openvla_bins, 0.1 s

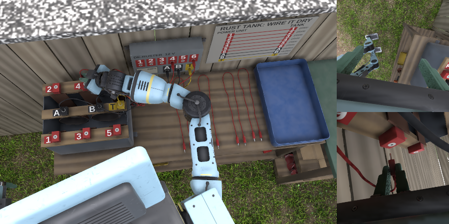R -350 -142 1138, -76 -15 63, -41 86 -30, 12. L -528 312 919, 0 32 95, -9 -94 31, 110. Base. Camera 2075, 1 -32 -95

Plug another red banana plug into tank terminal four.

128 129 129 128 128 128 0 128 128 128 128 128 128 255 128 128 128
